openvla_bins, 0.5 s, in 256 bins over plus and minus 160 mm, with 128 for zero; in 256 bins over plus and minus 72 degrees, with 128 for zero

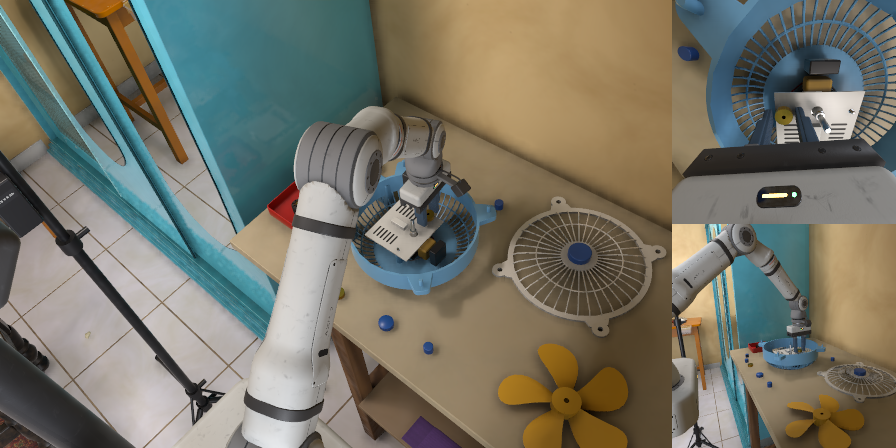R 191 -22 1306, 16 60 79, -62 68 -39, 32. Camera 1095, -16 -61 -78

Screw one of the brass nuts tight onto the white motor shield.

128 128 129 111 65 46 74
